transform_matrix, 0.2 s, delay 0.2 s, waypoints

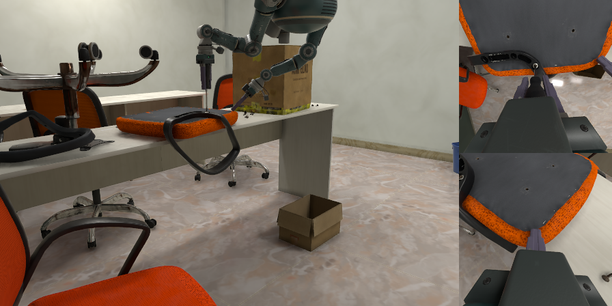R 305 131 832, 46 53 -71, 76 -65 0, 0. L 239 351 958, 0 0 -100, 29 -96 0, 30. Camera -1031 1351 1075, 72 -64 -25, -67 -74 -1
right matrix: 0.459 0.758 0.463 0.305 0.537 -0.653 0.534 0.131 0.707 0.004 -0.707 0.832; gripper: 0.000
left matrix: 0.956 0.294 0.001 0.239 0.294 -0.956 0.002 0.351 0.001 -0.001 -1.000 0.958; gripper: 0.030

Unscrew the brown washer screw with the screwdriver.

right matrix: 0.471 0.757 0.453 0.304 0.543 -0.654 0.527 0.131 0.695 -0.003 -0.719 0.822
left matrix: 0.288 0.958 0.004 0.240 0.958 -0.288 0.003 0.352 0.004 0.003 -1.000 0.958; gripper: 0.000
